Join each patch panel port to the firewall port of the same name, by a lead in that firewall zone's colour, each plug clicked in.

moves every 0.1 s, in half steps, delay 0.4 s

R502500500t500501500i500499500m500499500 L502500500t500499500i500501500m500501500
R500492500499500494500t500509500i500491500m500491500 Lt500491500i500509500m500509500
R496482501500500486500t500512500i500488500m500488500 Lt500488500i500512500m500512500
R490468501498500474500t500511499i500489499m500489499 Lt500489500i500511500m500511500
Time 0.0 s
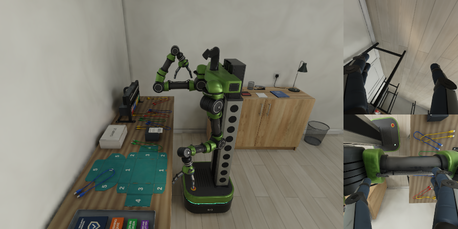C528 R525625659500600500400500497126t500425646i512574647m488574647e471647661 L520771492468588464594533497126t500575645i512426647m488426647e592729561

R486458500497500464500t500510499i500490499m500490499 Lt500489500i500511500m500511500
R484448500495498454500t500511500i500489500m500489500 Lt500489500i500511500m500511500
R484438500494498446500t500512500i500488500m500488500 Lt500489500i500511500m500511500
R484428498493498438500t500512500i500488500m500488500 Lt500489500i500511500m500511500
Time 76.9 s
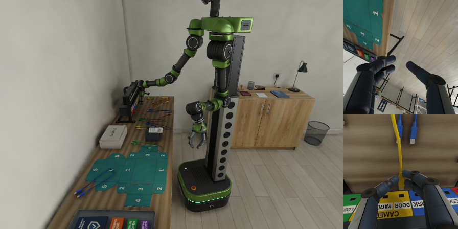C528 R417716722490599493505493400007t500488645i512511647m488514647e499631677 L537684489476588459593533516022t500520646i512481647m488481647e593643571

hold
hold
hold
R496498500
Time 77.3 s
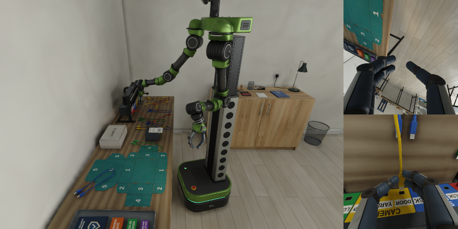C528 R414716722490599488506489401007t500488645i512511647m488514647e495628680 L537684489476588459593533516022t500520646i512481647m488481647e593643571

R490496499498500500500
R486496499
R486496497
R488498497
R490498499
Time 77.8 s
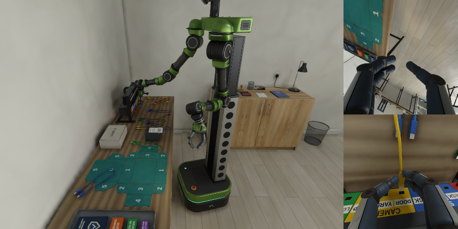C528 R414716722490599488506489401007t500488645i512511647m488514647e495628680 L537684489476588459593533516022t500520646i512481647m488481647e593643571

R492498500
R492496500
R490496499
R490496499500500500500
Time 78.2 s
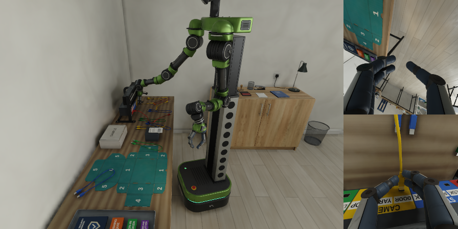C528 R411716722490599487507488401007t500488645i512511647m488514647e492625681 L537684489476588459593533516022t500520646i512481647m488481647e593643571

R490496499
R488496499
hold
hold
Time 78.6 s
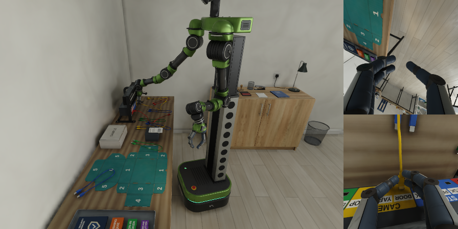C528 R410716722491599487506488401007t500488645i512511647m488514647e489622682 L537684489476588459593533516022t500520646i512481647m488481647e593643571

hold
hold
R490498499500500506500t500510496i500492497m500489496
R488498499501500510500t500512495i500490496m500488496
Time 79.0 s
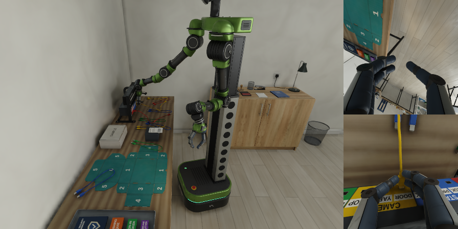C528 R410716723491599487506487401007t500488645i512511647m488514647e487620683 L537684489476588459593533516022t500520646i512481647m488481647e593643571

R484498499501500512500t500513494m500487495
R480498499
R476498499500500506500
R474496498
R470496498
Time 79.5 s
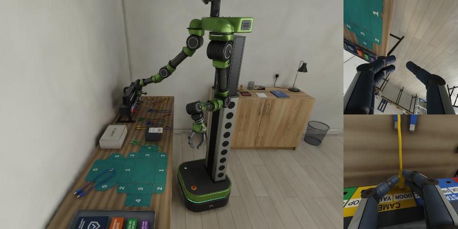C528 R409716723490599487506487401007t500489645i512511647m488514647e487620683 L537684489476588459593533516022t500520646i512481647m488481647e593643571

R468496500
hold
hold
R470494498
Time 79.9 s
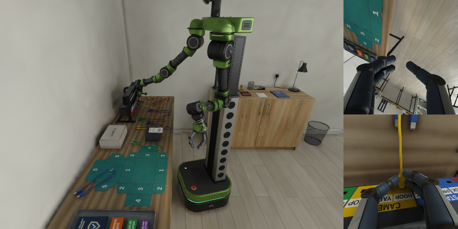C528 R409717723488598487507488401006t500489645i512511647m488514647e487620683 L538684489476588459593533516022t500520646i512481647m488481647e593643571

hold
hold
hold
R488496499
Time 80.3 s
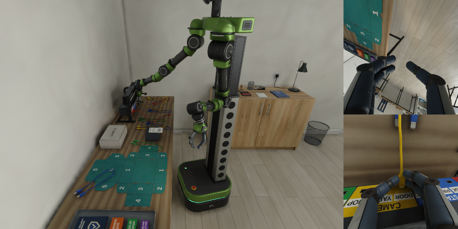C528 R409717723489598487507487401006t500489644i512512647m488514647e484617684 L538684489475588459593534516022t500520646i512481647m488481647e593643571

R500496498t500511495
R506498498t500506497i500493497m500492496
Rt500498499i500501499m500499498
Rt500492501i500507500m500505499
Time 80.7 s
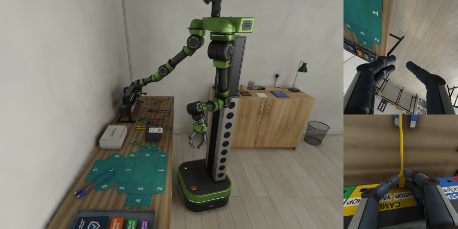C528 R408717722489598487507487401007t500489644i512513647m488514647e484616684 L538684489476588459593534516022t500520646i512481647m488481647e593643571

R504498498t500492501i500508501m500506500
Rt500492501i500507501m500506500
Rt500497500i500503500m500503500
Ri500501500
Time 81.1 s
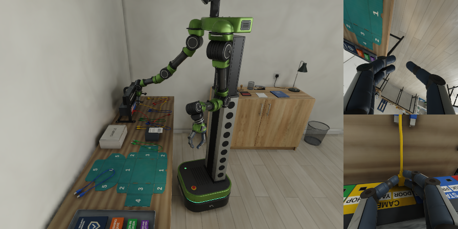C528 R408716722487598487507488401008t500488644i512512646m488514647e489622682 L537684489476588459593533516022t500520646i512481647m488481647e592643571

Rt500501500i500499500m500499500
hold
hold
hold
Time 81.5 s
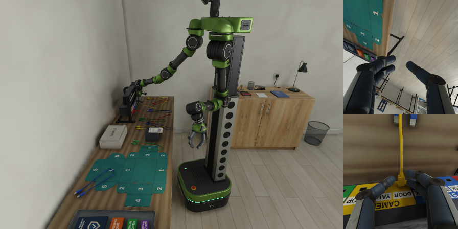C528 R408716722486598487507488401024t500479645i512520647m488520646e490623682 L537684489476588459593533516022t500520646i512481647m488481647e593643571

R504496496508502506500
R506496494513504511500
R508494493519506517500
R508494493519506517500
R506494494515504515500
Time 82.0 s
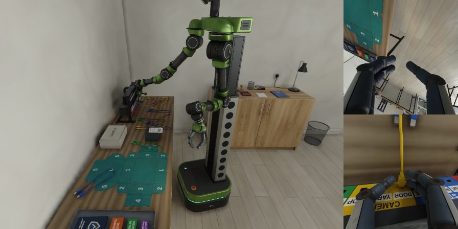C528 R408716722486598487507488401022t500480645i512519647m488519646e490623682 L537684489476588459593533516022t500520646i512481647m488481647e593643571

hold
hold
Rt500504500i500496500m500497500
Ri500495500m500496500
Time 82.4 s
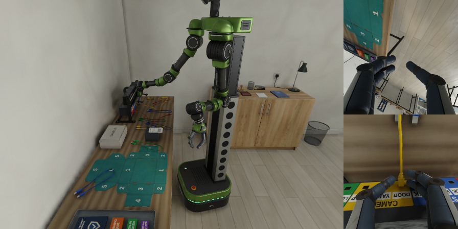C528 R409716722478598497505498400022t500480645i512519647m488519646e497629678 L537684489476588459593533516022t500520646i512481647m488481647e593643571

Rt500505500i500495500m500496500
Rt500505500i500495500m500496500
Rt500505500i500495500m500496500
Rt500499500i500495500m500496500
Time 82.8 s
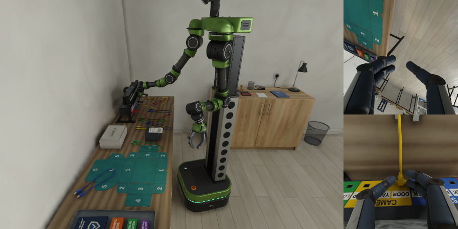C528 R409716722475597499504500400018t500482645i512517647m488518646e499631676 L537684489476588459593533516022t500520646i512481647m488481647e593643571

Rt500499500i500497500m500501500
Rt500506498i500496498m500496499
Rt500512496i500493497m500493498
Rt500515494i500490495m500490496
